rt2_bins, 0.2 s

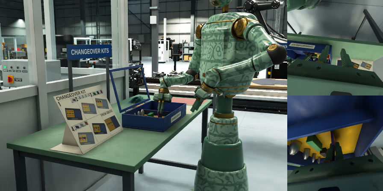R 406 -95 71, 32 37 -87, -76 66 0, 5. L 339 260 165, 31 -38 -87, 77 64 0, 37. Base. Camera 1024 1632 504, -28 -94 -17, -96 28 -1

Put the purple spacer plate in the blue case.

0 128 129 128 128 128 128 255 128 128 128 128 128 128 168 128 128 128
